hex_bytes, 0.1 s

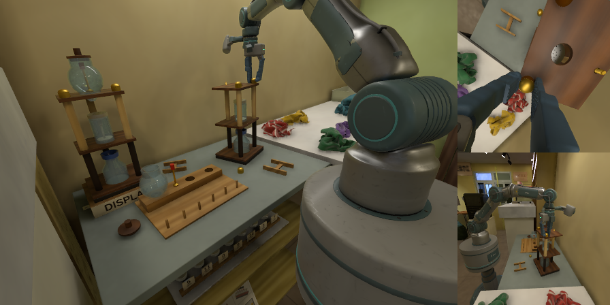R 98 97 1025, 0 100 -1, -89 1 46, 25. Base. Camera 453, -2 41 91, 100 6 0

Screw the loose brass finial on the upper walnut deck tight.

7F07F98017FF80A936C25800800800
